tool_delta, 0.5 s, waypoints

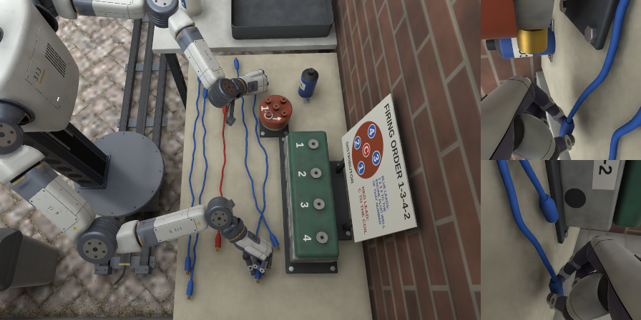R 18 1002 45, -2 65 -76, 100 -1 -3, 3, tips 15 33 124, 16 59 125, 6 44 69, -10 40 61, -21 39 55. L 23 1002 689, 0 65 76, -100 1 0, 4, tips 15 -32 124, 16 -58 126, 6 -44 67, -10 -40 59, -21 -40 54. Base. Camera 1031, -3 93 36, 100 3 0

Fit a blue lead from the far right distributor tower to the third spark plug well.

R455506426502539528497t503527489i505474488m500500495r500501497l500501497 L460499435498540473496t503473489i505528486m500500497r499498498l500499498 B500500500
